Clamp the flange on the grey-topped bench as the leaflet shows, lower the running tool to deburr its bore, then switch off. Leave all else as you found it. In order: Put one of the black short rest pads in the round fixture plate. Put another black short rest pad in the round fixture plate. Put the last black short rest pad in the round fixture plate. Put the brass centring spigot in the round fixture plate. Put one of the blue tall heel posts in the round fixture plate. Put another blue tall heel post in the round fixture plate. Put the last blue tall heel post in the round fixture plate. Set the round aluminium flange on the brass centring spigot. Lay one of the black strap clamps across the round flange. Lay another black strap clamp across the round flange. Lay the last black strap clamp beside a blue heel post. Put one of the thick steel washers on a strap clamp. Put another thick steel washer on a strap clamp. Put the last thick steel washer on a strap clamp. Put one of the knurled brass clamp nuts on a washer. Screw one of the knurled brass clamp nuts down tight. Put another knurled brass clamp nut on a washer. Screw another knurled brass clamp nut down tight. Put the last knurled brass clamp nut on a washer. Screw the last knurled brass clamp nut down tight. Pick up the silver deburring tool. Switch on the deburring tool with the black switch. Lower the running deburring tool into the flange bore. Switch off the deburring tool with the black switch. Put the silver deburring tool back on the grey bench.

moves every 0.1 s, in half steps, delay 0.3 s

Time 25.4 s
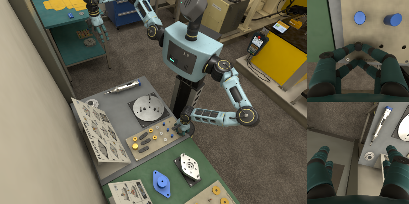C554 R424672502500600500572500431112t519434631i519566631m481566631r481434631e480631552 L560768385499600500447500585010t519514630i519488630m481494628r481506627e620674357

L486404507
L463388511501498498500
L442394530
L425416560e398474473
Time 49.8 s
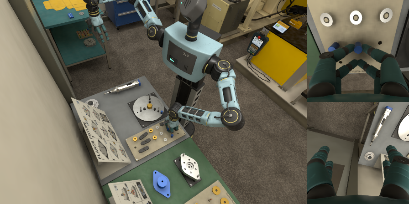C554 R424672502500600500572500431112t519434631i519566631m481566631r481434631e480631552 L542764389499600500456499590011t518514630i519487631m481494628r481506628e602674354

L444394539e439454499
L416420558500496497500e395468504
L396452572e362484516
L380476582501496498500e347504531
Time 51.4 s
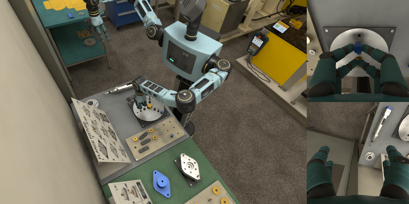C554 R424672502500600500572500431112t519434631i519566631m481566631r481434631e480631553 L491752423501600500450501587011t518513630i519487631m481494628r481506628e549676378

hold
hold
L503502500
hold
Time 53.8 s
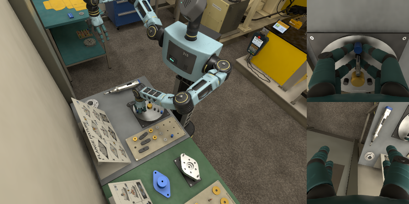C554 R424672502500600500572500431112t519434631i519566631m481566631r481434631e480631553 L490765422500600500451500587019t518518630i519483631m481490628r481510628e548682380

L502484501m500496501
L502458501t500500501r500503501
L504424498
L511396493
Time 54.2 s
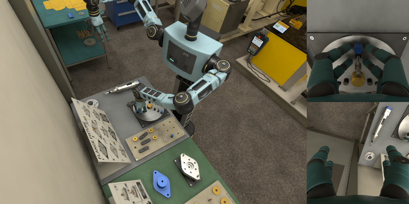C554 R424672502500600500572500431112t519434631i519566631m481566631r481434631e480631553 L490765422500600500450500587028t518522630i519478631m481480630r481520631e548682380

L531394479500498500500m500499500
L563416456
L590446435501496498500
L610472420
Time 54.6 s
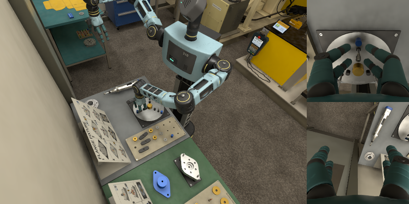C554 R424672502500600500572500431112t519434631i519566631m481566631r481434631e480631553 L491752422499600500450500587028t518523631i519478631m481479631r481521631e550675376

L618488414501496498500
L621496411500496497500
L622500412500496497500
L622500412500496497500e633480449
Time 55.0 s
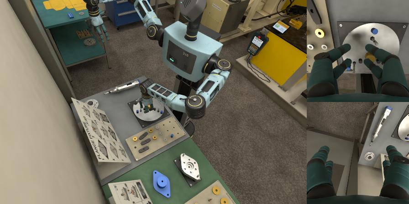C554 R424672502500600500572500431112t519434631i519566631m481566631r481434631e480631553 L505745411499600500449499586028t518523631i519478631m481478631r481522631e563670364

L622500412e640480460
L622500412500496497500e646480471
L622506412
L621514413500496497500
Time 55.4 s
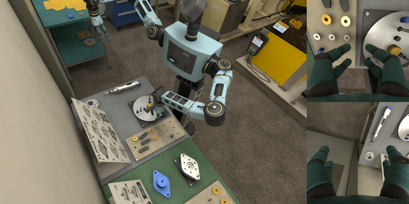C554 R424672502500600500572500431112t519434631i519566631m481566631r481434631e480631553 L523745397499600500447499585028t518523631i519478631m481478631r481522631e584668355

L609536424500496497500
L589566439
L563588459
L538596477500498500500
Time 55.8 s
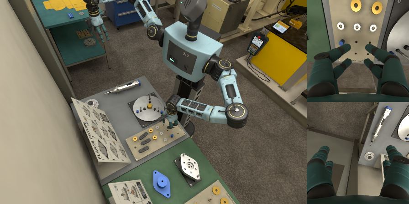C554 R424672502500600500572500431112t519434631i519566631m481566631r481434631e480631553 L541747384499600500446499584028t518522631i519478631m481478631r481522631e607666354

L519586487500498500500
L509570495
L506550499
hold
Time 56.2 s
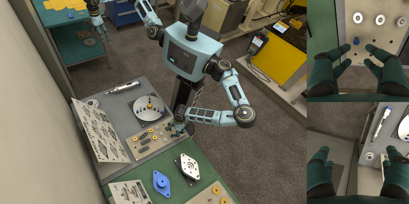C554 R424672502500600500572500431112t519434631i519566631m481566631r481434631e480631552 L548760379500600501444500583028t518522631i519478631m481478631r481522631e613671355

hold
hold
hold
hold
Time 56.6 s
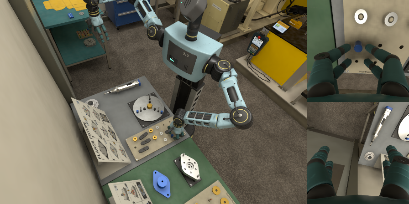C554 R424672502500600500572500431112t519434631i519566631m481566631r481434631e480631552 L549767379500600501444500583028t518522631i519478631m481478631r481522631e611674355

hold
hold
L500500500
hold
hold
L502500501
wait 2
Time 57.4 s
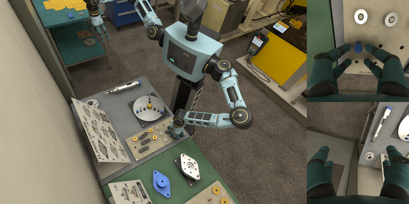C554 R424672502500600500572500431112t519434631i519566631m481566631r481434631e480631552 L549767379500600500444500583028t518522631i519478631m481478631r481522631e611674355

Lt500489500i500511500m500511500r500490500
Lt500496499i500504499m500504499r500495499
L502498501t500495500i500503500m500503500r500496500
Lt500495500i500505500m500504500r500495500
Lt500495500i500504500m500503500
Li500504500m500504500
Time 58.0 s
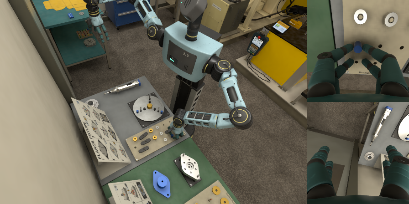C554 R424672502500600500572500431112t519434631i519566631m481566631r481434631e480631552 L549767379500600500444500583017t518517631i519483630m481483630r481516631e611674355

Li500501500m500501500r500499500
Lt501494498i500508497m500506498r500494497
Lt501490496i500514495m500511496r500488495
Lt500488495i500518492m500514494r500485493
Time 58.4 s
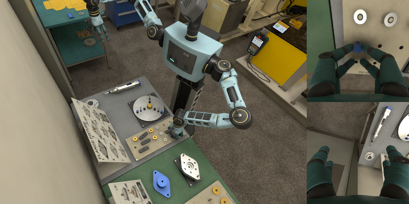C554 R424672502500600500572500431112t519434631i519566631m481566631r481434631e480631552 L548767379500600500444500583013t518514632i519484631m481487631r481512631e611674355

L503492500t500489495r500489495
L503476500m500509496r500491496e504484498
L502452501
L499426504t500489496r500492496
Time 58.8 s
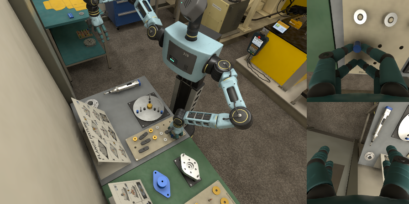C554 R424672502500600500572500431112t519434631i519566631m481566631r481434631e480631552 L548767379500600500444500583010t519512631i519486631m481493628r481505628e611674355

L496404515500498500500
L487388531
L478394555
L465416586498498499500
